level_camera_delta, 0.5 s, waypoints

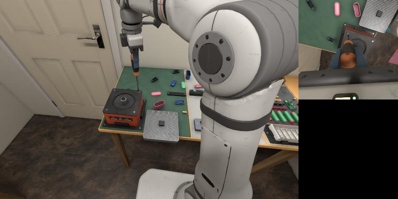R -57 308 484, 0 100 0, 27 0 -96, 31. Base. Head 8 48. Camera 579, 0 74 67, 100 0 0

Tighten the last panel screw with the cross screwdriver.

R504500498500367500491 B501500500
